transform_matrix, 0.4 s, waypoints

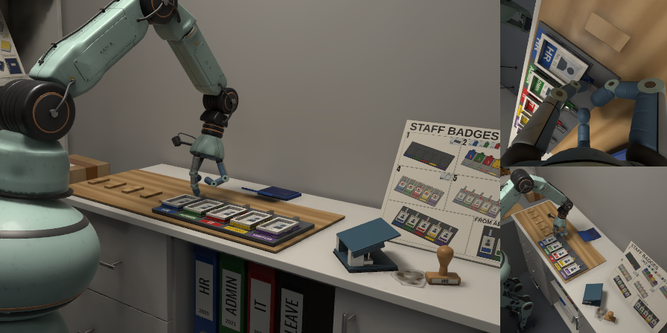R 432 -26 50, -37 0 -93, 93 1 -37, 10, tips 0 0 146, 16 10 108, -16 10 108. Base. Camera -708 -1054 477, 78 58 -23, 60 -80 2
matrix: -0.005 0.929 -0.369 0.432 1.000 0.006 0.001 -0.026 0.003 -0.369 -0.929 0.050; gripper: 0.010; thumb: 0.000 0.000 0.146; index: 0.016 0.010 0.108; middle: -0.016 0.010 0.108
base: 0.000 0.000 0.000

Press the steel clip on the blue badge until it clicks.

matrix: 0.005 0.927 -0.374 0.432 1.000 -0.001 0.010 -0.026 0.009 -0.374 -0.927 0.032; index: 0.016 0.009 0.108
